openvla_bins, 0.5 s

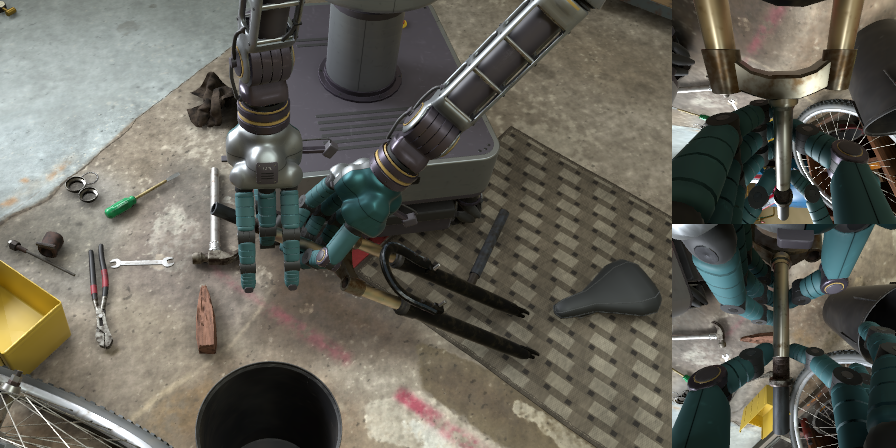R -128 9 1329, -5 75 66, 14 66 -74, 17, tips 0 -28 231, 37 124 232, 0 17 234, -37 124 232. L -56 54 1388, -62 60 50, 10 69 -71, 0, tips 0 14 231, 37 -4 233, 0 -9 233, -37 -9 233. Camera 1402, 7 -64 -76

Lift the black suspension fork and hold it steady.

128 131 131 128 128 128 21 128 113 134 128 128 128 128 149 137 128 128 128 128 128 128 128 128 128 0 128 128 128 128 128 128 128 128 128 128 128 128
